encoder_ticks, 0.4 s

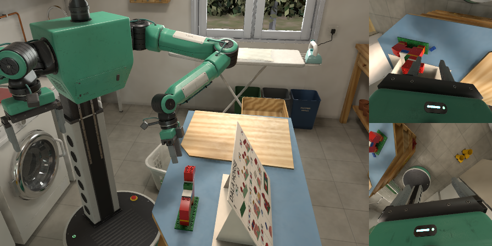R joints 124 74 -107 122 -74 98 -132, 445 -369 412, 0 0 -100, 0 -100 0, 110. L joints 83 27 -106 115 -122 76 -52, 513 51 158, 30 -2 -95, -51 84 -18, 48. Torso joints 780. Base. Camera 1193 -569 840, -62 60 -50, 71 71 -2
3454,2885,826,3439,1203,3158,549,110,2996,2356,847,3361,659,2909,1453,48,780,0,0,2048

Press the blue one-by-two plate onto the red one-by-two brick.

3454,2885,826,3439,1203,3158,549,110,3011,2339,741,3355,524,2841,1217,48,780,0,0,2048
